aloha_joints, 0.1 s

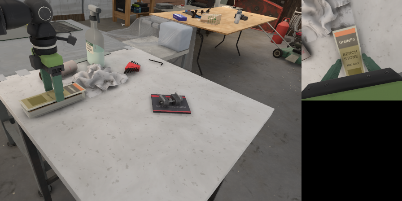R joints 39 67 0 -90 6, 506 -370 49, 0 0 -100, -71 -71 0, 71. Torso joints 735. Camera -84 -641 433, 83 -8 -55, -3 -99 10
[0.680, 0.067, -0.004, -1.569, 0.107, 0.64, 0.735]

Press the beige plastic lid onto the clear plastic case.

[0.676, 0.067, 0.002, -1.568, 0.111, 0.51, 0.735]
